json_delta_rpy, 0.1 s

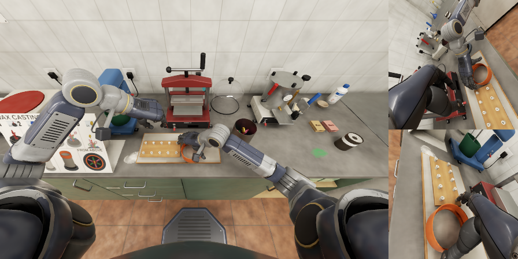R 423 17 51, 0 0 -100, 57 82 0, 96, tips 15 -31 112, 21 121 114, 4 123 114, -12 123 111, -29 119 90. L 412 142 264, 24 5 -97, -19 98 0, 13, tips 15 -28 125, 15 -67 125, 6 -43 74, -10 -40 66, -21 -39 60. Base. Head 0 53. Camera 108 1 640, 61 0 -80, 0 -100 0

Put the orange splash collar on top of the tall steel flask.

{"right": {"position": {"x": -0.1, "y": -0.1, "z": -5.3}, "thumb": {"thumb_x": 0.1, "thumb_y": 1.1, "thumb_z": 0.7}, "little": {"little_x": 0.3, "little_y": -1.1, "little_z": 0.7}}}
